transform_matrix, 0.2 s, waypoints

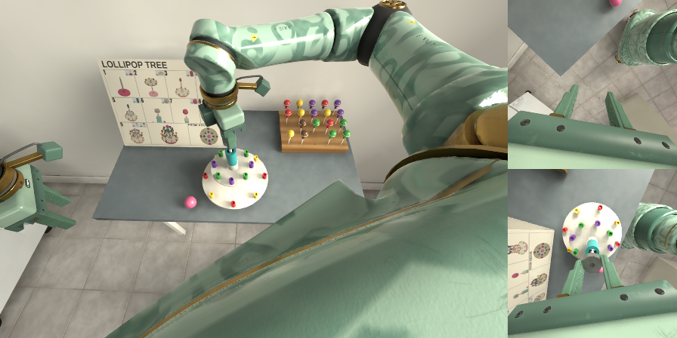R 400 -158 251, 0 0 -100, -100 9 0, 31. L 432 219 233, 0 0 -100, -100 -2 0, 48. Base. Head -33 60. Camera 102 -37 641, 42 -28 -86, -55 -83 0
right matrix: -0.091 -0.996 -0.001 0.400 -0.996 0.091 0.000 -0.158 0.000 0.001 -1.000 0.251; gripper: 0.031
left matrix: 0.021 -1.000 -0.001 0.432 -1.000 -0.021 -0.003 0.219 0.003 0.001 -1.000 0.233; gripper: 0.048
base: 0.000 0.000 0.000
head: -0.583 1.040

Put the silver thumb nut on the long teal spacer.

right matrix: -0.091 -0.996 -0.001 0.400 -0.996 0.091 0.000 -0.157 0.000 0.001 -1.000 0.250; gripper: 0.021
head: -0.580 1.041
